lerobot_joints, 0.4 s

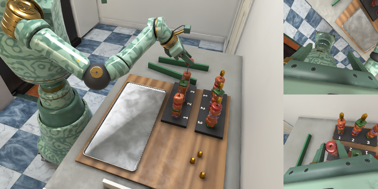R joints 61 36 -46 90 57 -89 -111, 671 -275 1023, 71 -7 -71, -10 -99 -1, 36. L joints 132 1 -87 88 164 -115 127, 342 -67 1237, 0 0 -100, 0 -100 0, 110. Torso joints 346. Base. Camera 340 -984 1539, 12 71 -69, 98 -17 0
{"right_j1.pos": 61.4, "right_j2.pos": 36.4, "right_j3.pos": -45.8, "right_j4.pos": 89.8, "right_j5.pos": 56.8, "right_j6.pos": -88.9, "right_j7.pos": -111.4, "right_grip.pos": 33, "left_j1.pos": 132.2, "left_j2.pos": 1.2, "left_j3.pos": -87.4, "left_j4.pos": 88.1, "left_j5.pos": 163.9, "left_j6.pos": -115.0, "left_j7.pos": 127.2, "left_grip.pos": 100, "t1.pos": 346.1, "forward.pos": 0.0, "left.pos": 0.0, "turn_left.pos": 0.0}

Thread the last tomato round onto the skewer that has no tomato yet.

{"right_j1.pos": 60.8, "right_j2.pos": 36.6, "right_j3.pos": -46.0, "right_j4.pos": 90.0, "right_j5.pos": 56.3, "right_j6.pos": -88.3, "right_j7.pos": -111.3, "right_grip.pos": 31, "left_j1.pos": 132.2, "left_j2.pos": 1.2, "left_j3.pos": -87.4, "left_j4.pos": 88.1, "left_j5.pos": 163.9, "left_j6.pos": -115.0, "left_j7.pos": 127.2, "left_grip.pos": 100, "t1.pos": 346.1, "forward.pos": 0.1, "left.pos": 0.1, "turn_left.pos": 0.0}
